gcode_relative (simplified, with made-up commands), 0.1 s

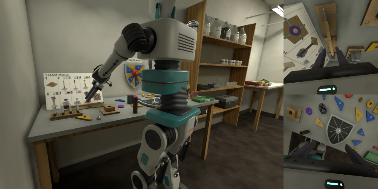R 294 -229 1077, 0 0 -100, 0 -100 0, 128. L 624 209 834, 29 52 -80, -95 26 -17, 42. Base. Camera -383 644 1100, 67 -71 -21, -72 -69 3

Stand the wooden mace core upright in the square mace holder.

T2 G91 G1 X1.1 Y2.1 Z-3.9
